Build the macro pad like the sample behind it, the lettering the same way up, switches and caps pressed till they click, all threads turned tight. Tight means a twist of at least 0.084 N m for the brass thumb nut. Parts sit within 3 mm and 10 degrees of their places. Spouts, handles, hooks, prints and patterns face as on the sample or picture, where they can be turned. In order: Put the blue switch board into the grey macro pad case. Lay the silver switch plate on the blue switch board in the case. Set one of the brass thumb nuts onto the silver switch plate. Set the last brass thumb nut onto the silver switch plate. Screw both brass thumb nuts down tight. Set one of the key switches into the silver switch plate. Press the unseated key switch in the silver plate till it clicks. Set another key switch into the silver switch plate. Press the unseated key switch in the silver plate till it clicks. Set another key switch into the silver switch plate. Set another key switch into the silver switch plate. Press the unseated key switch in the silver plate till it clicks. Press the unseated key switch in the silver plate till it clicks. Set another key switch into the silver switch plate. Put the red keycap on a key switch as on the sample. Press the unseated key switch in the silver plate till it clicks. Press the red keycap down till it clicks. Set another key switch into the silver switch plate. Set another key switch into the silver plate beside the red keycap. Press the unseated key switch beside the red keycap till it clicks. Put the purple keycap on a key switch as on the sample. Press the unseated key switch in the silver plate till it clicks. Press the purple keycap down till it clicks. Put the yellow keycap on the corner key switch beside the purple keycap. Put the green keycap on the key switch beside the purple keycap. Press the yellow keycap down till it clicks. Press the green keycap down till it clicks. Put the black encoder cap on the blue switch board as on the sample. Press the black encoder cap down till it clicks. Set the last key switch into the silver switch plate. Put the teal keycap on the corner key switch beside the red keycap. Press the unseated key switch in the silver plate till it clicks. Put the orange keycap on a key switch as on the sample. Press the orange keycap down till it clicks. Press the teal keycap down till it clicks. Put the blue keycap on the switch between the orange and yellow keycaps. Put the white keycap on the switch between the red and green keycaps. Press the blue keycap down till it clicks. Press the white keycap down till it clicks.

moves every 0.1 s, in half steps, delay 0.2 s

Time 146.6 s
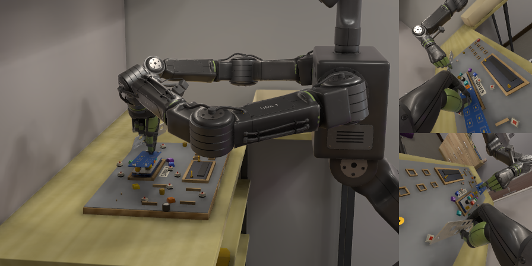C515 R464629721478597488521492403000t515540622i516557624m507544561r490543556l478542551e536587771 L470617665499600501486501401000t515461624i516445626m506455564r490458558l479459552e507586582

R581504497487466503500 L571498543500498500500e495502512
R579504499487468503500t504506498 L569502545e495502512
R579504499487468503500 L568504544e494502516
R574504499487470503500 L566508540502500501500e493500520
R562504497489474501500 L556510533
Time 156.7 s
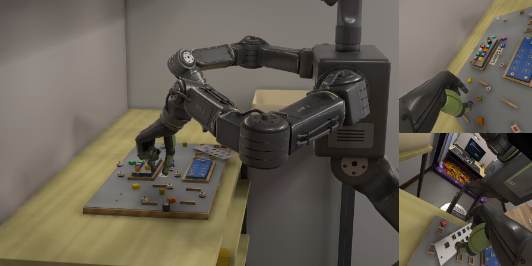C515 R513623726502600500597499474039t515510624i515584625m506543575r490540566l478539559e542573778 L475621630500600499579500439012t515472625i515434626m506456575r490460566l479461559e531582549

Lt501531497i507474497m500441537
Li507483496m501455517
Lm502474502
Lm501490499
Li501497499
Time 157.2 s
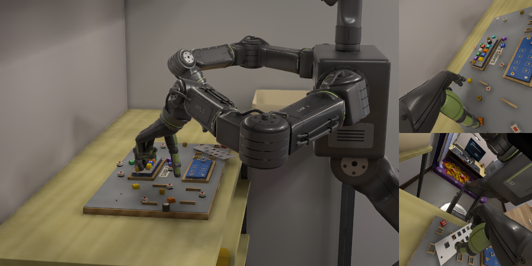C515 R513623726502600500597499474039t515510624i515584625m506543575r490540566l478539559e542573778 L475621630500600499579500439096t515511623i522397625m505401626r490460566l479461559e531582549

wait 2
Rt500498500i499502500
Rt500493501i499508501
Rt500485501i500515500
Rt501482499i501517498
Rt501486498i501512498
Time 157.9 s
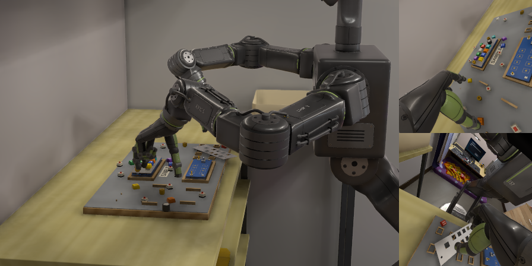C515 R513623726502600500597499474043t515507625i514588626m506543575r490540566l478539559e542573778 L475621630500600499579500439096t515512623i524396625m506394625r490460566l479461559e531582549

Rt500492498
hold
hold
hold
hold
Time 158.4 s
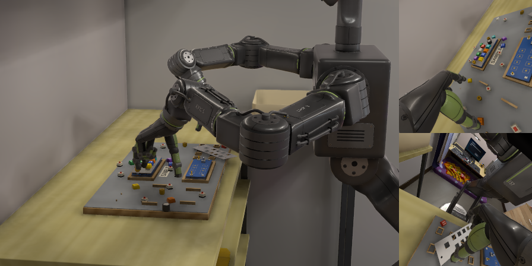C515 R513623726502600500597499474071t515488623i515604624m506543575r490540566l478539559e542573778 L475621630500600499579500439096t515512623i524396625m506394625r490460566l479461559e531582549

Ri500502499
hold
hold
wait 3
R501502498500514500500t500509501i500491500 L502508501t500485501i500509500m500510500
R501506498500530500500t500512501i500489500 L502518501t500482501i500512500m500513500
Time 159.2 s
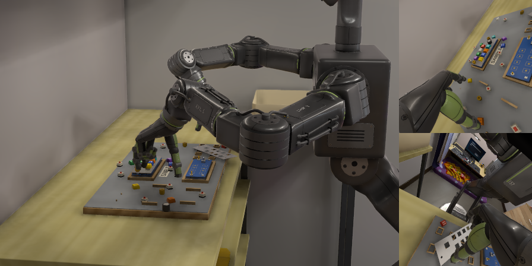C515 R513623726502600500597499474070t515487623i515601625m506543575r490540566l478539559e542573778 L475621630500600499579500439096t515512623i524396625m506394625r490460566l479461559e531582549

R501508496500546500500t500514500i500490499 L502522501t499484501i500511500m500513500
R499508494500560500500t500511496i499490489 L502520501t499486500i500511500m500512500
R499506494500570500500t500510492i500495492e541502532 L503516500t500486500i500513500m500512500
R499506494500576500500t500505493i500496492 L503514500t500488500i500512500m500512500
R498506493500578500500t500503494 L503512500t500490500i500512500m500512500
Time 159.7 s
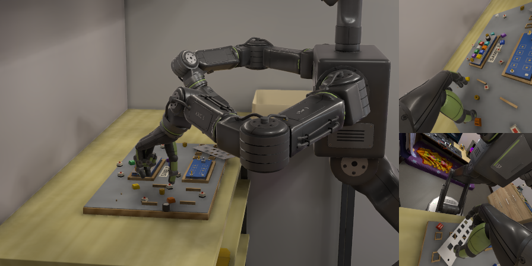C515 R513625725502600501579499438044t515505622i515584620m506543575r490540566l478539559e546575782 L475626630500600499579500439063t515490624i524413626m506412625r490460566l479461559e531584549

R498508493500578500500t500502499i500497499m500500499 L502508501t500491500i500512500m500512500
R499506492500578500500t499501498i500500499e555496531 Lt500492500i500512500m500512500
R501506493500578500500t500501498 Lt500501500i500501500m500501500
R499506494500576500500 Lt501496499i500503499m500502499r500499498l500500499
R498508493499574502500 L501498498t500497500i500503500m500504500r500499500l500500501
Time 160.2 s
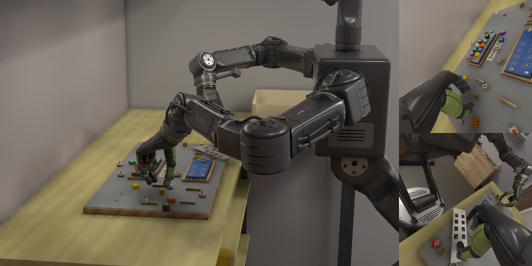C515 R512628723502600501516501401038t515510615i515582615m506543574r490540566l478539559e561575791 L475629630500600499579500439029t515475624i524432626m506431625r490460566l479461559e531585549

R499508492499570502500m500500501 Lt500497500m500504500r500500501l500500501
R501506493500566500500 Lt500498500m500504500
R499506494500562500500 Lt500497500i500502500m500501500r500500499l500500499
R498506493500556500500 Lt500499500i500500499m500501500r500500499l501500500
R499506494500548500500e507496501 Lt500498500i500502500m500501500l500500499
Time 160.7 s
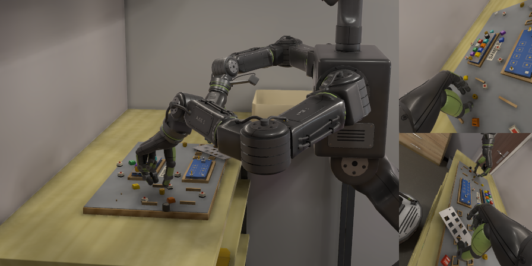C515 R512630721502600501451502413037t515511613i515583614m506543575r490540566l478539559e573575795 L475629630500600499579500439023t515472624i524435626m506434625r490460566l479461560e531585549

R501508496500540500500 Lt500501500i500499500r500500501l500500501
R500506497499530502500
R503506497500518500500
R501506498500508500500 Ll501500500
R501506498500504500500 L503498500
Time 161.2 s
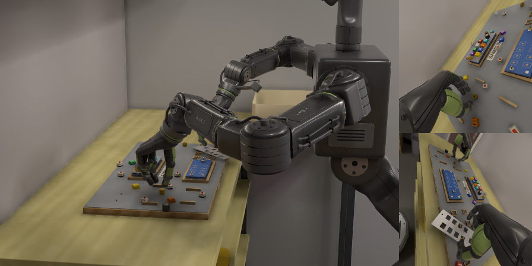C515 R511632720501600500422501437037t515511613i515583614m506543575r490540566l478539559e575575796 L475629630500600499579500439022t515472624i524435625m506435625r490460566l478461560e531585549

R502504501
hold
hold
hold
hold
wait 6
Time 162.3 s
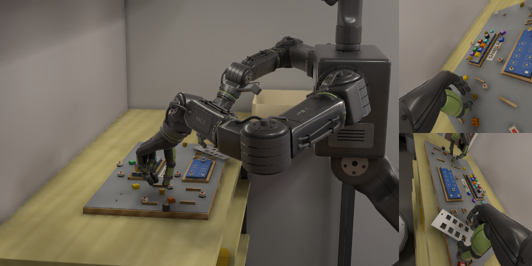C515 R511634720502600500420502440037t515511613i515583614m506543575r490540566l478539559e574576795 L475629630500600499579500439022t515472624i524435625m506435625r490460566l479461560e531585549

R503498497
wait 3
R500508500
R501518498499500502500
R503520500
R503518500
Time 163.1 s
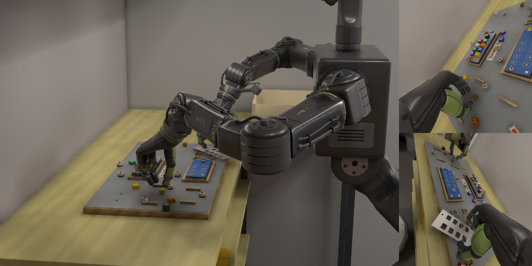C515 R511635719502600500420502440037t515511613i515583614m506543575r490540566l478539559e574576795 L475629630500600499579500439022t515472624i524435625m506435625r490460566l479461560e531585549

R502514501
R503508500
R503504500502500501500
hold
hold
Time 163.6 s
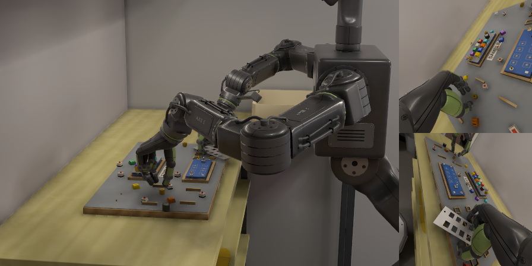C515 R511639719501600500420501440037t515511613i515583614m506543575r490540566l478539559e574578795 L475629630500600499579500439022t515472624i524435625m506435625r490460566l479461560e531585549

R500502500i500499500 L509508508
R500504500t500504500i500496500m500500498r500500499l501500499 L514518514
R502506501t500505499i500494499m500500497r500500497l501500497 L511522512
R500508500t500505500i500496500m500500497 L505518504t500496500i500505500m500504500
R500508500t500505500i500497499m500500497r500500497l501500497 L500514500503500500500
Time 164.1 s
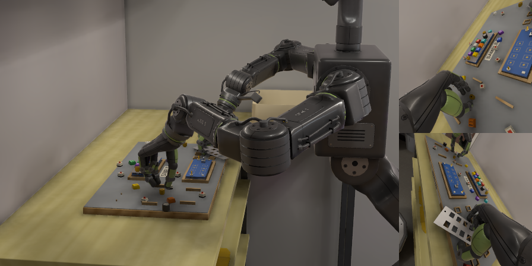C515 R511640719501600501420501440037t515511613i515582614m506543574r490540566l479539559e573578795 L477631632500600499579500439022t515472624i524435625m506435625r490460566l479461560e531586549

Rt500505500m500500497r500500497l500500498 L498508499i500505500m500504500
R500508500m500500497l500500498 Lt500497500i500505500m500504500
Rm500500497r500500497l500501498 L500500500t500497500i500505500m500504500
Rt501506499i501499499m500500497r500501498 Lt500497500i500505500m500504500
Rm500500497r500501498l500501498 Lt500497500i500505500m500504500
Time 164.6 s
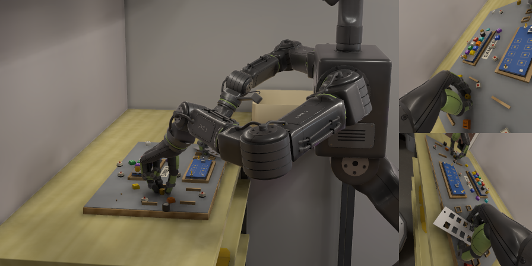C515 R511640719501600501420501440034t515511612i515578613m506543569r490540561l479539555e573578795 L477634632500600500579500439012t515468624i524441625m506440625r490460566l479461560e531588549

Lt500501500i500506500m500504500
Ri500498499m500501498r500501499l500501499 L500496500t500498499i499502499m500500499r500500499
R501502498t500504500r500501499 L500486500t500492497i499502498m500501498r500500497l500500498
R501498498 L500474500500498500500m500501499
R500494500r500501499 L507468504500492500500t500494499i500501499r500500497l501500497
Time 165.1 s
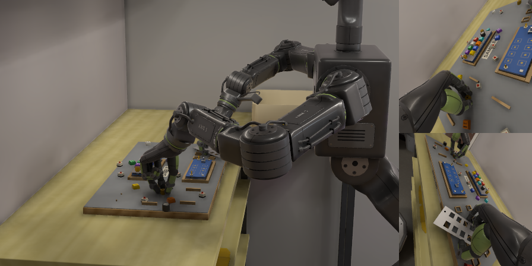C515 R511640720501600501420501440033t515513611i516578612m506544565r490541558l478541553e573578795 L477634632500600500579500439007t515467624i524447626m506445625r490460566l479461560e531588549

R500490500 L516470508500486500500t500496500r500500497
R501484498t500503499 L527470515499476502500i499503499m500503499r500500497l500500497
R503482500 L534470518499466502500t501496499
R503488500 L540474523498460499500r500499498l500499498
Ri500500499 L543476526500456497500t501494498e458490541
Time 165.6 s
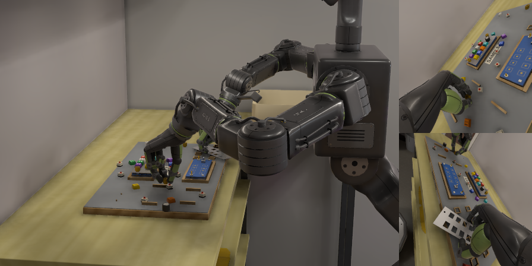C515 R511639719501600501420501440029t515517611i516576611m506544564r490542557l478541552e574578795 L480627634499600500586501448006t515465624i524445625m506443625r490460562l479461556e529586550

Rt502506496i501495496m500499510r500498509l501498507 L539478525500458500500i499504499m500503499r500499498l500499499e457490542
Rt500498500i500502500m500499509r500498508e499492502 L535480521500464500500l500499499
Rt500500499i500501499m500500504r500500504l500499503 L527484515500474500500r500499498l500499499
R501496498t501503499i501497499m500500502r500500502l500500502 L518488507500484500500l500499499
Rt501502497i501494497l500500501 L509496502500490500500
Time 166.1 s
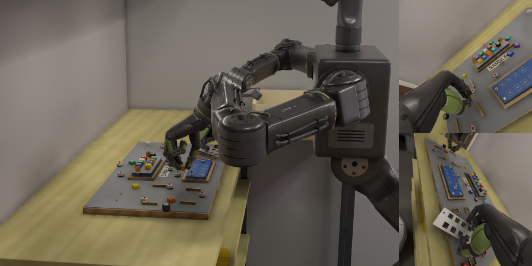C515 R511637720501600500420501440023t516520608i516573609m506543572r490540564l479539558e574577795 L490621640499600500599501484005t516465624i524445625m506444625r490459559l478460554e520584560

Rt501503498i501496499 L504500501
Ri500497499
Rt500499500i500499500
Rt500501499i500498499m500500499r500500499l500500499
Rt500501500i500501500m500500501r499500500l500500501
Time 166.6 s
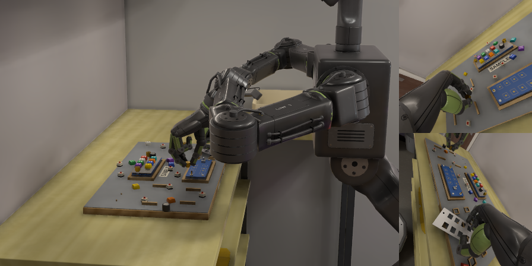C515 R511637720501600500420501440019t517522606i517570607m506543574r490540566l479539559e574576795 L492620642499600500600501492005t516465624i524445625m506444625r490458558l478459553e517584564

Rt499492503i498511503l500500501
R500500500499498502500r500500501
R500502500
R500504500t499497501
hold
R501502498
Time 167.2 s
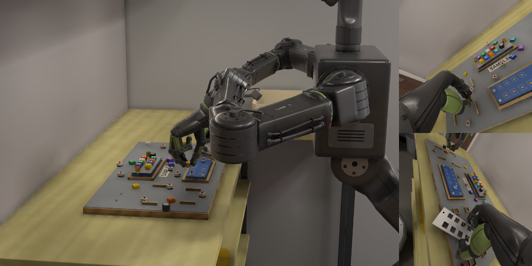C515 R511638720500600500421500439032t516514609i515580610m506543575r490540566l478539560e574576795 L492620642499600500600501492005t516465624i524445625m506444625r490458558l478459553e517584564

R501502498
R503502500
R503504500
R501504498
R501504498
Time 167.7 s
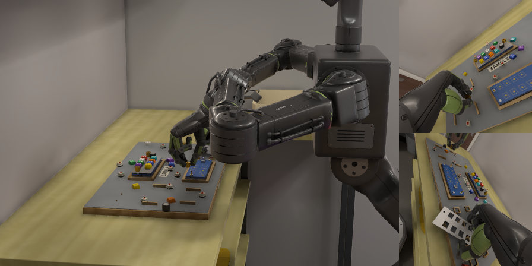C515 R511639720500600500421500439033t515513610i515580610m506543575r490540566l478539560e574577795 L492620642499600500600501492005t516465624i524445625m506444625r490458558l478459553e517584564

R503504500
R503502500t500501500i500499500
R501500498t500504500i500496499m500500498r500500498l500500498
R501500498t500501500i500499500m500501500r500500499l500500499
Rt500503500i500497500m500500498r500500499l501500499
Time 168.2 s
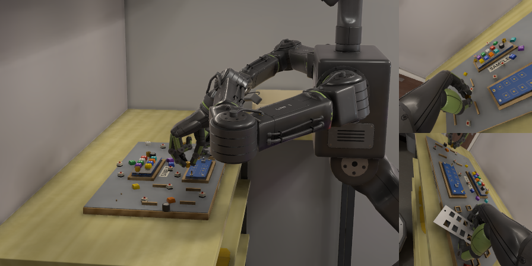C515 R511640720500600500421500439032t515514610i515579610m506543574r490540566l478539560e574577795 L492620642499600500600501492005t516465624i524445625m506444625r490458558l478459553e517584564

Rt500504500m500500497r500500497l501500497
Ri500497499
Rm500500497r500500497
Rm500500497r500500497l500500498
Rm500500497l500500498
Rm500500497r500501497l500501498
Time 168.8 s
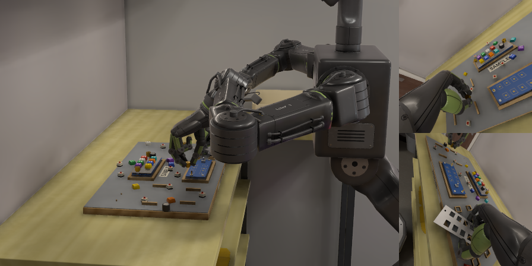C515 R511640720500600500421500439030t515515610i516578610m506543570r490540562l479539556e574577795 L492620642499600500600501492005t516465624i524445625m506444625r490458558l478459553e517584564

Rm500500497l500501498
hold
R501498498t501503499m500501498r499501499l500501499 Lt499494498i500503499m500504498
hold
hold
R501496498i500497499r500501499
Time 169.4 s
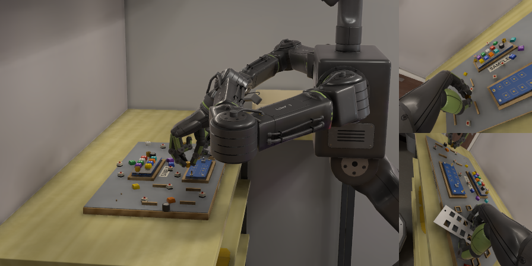C515 R511640720500600500421500439030t515515610i516578610m506544565r490541558l479541553e574577795 L492620642499600500600501492005t516465624i524445625m506444625r490458558l478459553e517584564

hold
hold
hold
R502498501
R502496501
hold
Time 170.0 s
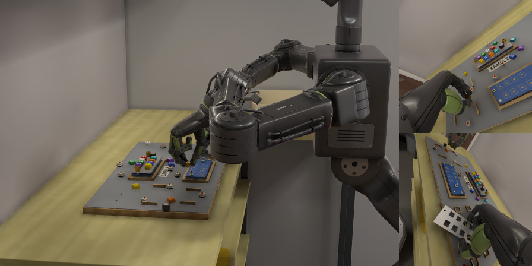C515 R511640720500600500421500439030t516516609i516577609m506544565r490542557l478541552e574577795 L492620642499600500600501492005t515465624i524446625m506444625r490458558l478459553e517584564

R501498498
Ri500498499
hold
hold
Rt500502499 Lt501494498
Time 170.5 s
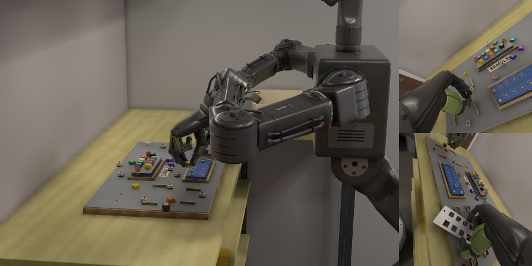C515 R511640720500600500421500439029t516517609i516577609m506544565r490542557l478541552e574577795 L492620642499600500600501492005t515465624i524446625m506444625r490458558l478459553e517584564

Rt500504497i500497498
R501498498
R501496498
Rt500504499i501494499
R503496500
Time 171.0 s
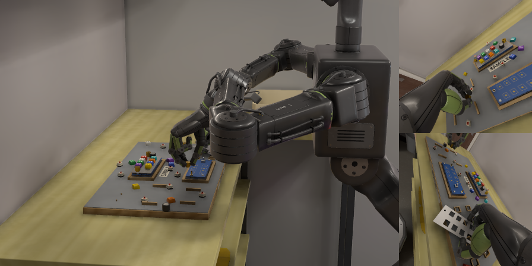C515 R511640720500600500421500439029t516518607i516578608m506544565r490542557l478541552e574577795 L492620642499600500600501492005t516465624i524446625m506444625r490458558l478459553e517584564

R503496500
R501496498
R501496498
R501496498
hold
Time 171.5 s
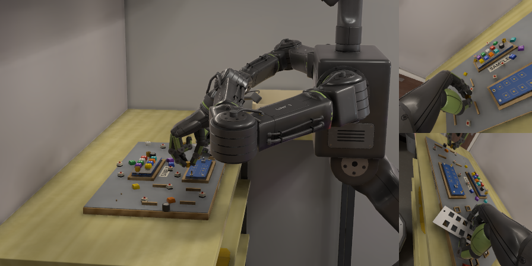C515 R511639720500600500421500439029t516517607i516577608m506544565r490542557l478541552e574577795 L492620642499600500600501492005t516465624i524446625m506444625r490458558l478459553e517584564

R503496500
R503494500
R501494498
R501494498
R501494498
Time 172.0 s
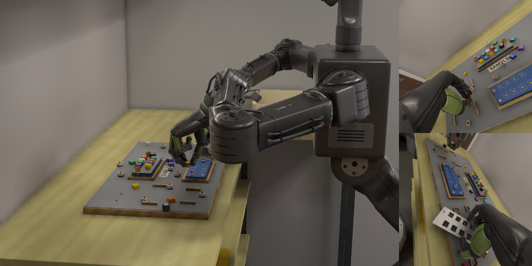C515 R511639720500600500421500439029t516517607i516576608m506544565r490542557l478541552e574577795 L492620642499600500600501492005t516465624i524446625m506444625r490458558l478459553e517584564

hold
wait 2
Rt501507498i501493498
R501496498498500499500t501508498i501492498m500500499r500501499l500500499
R501496498495500496500t501509498
R503496500494500495500i501491497r500501499
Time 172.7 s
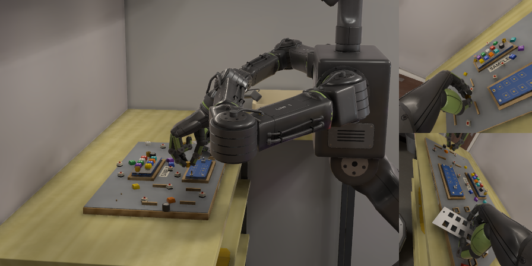C515 R511638720500600500421500439028t516517607i516577608m506544565r490542557l478541552e574577795 L492620642499600500600501492005t516465624i524446625m506444625r490458558l478459553e517584564

R502496501492500494500m500501499l500501499
R500496500491500492500
R500496500490500494500
R500496500491500495500
R503496500494500495500
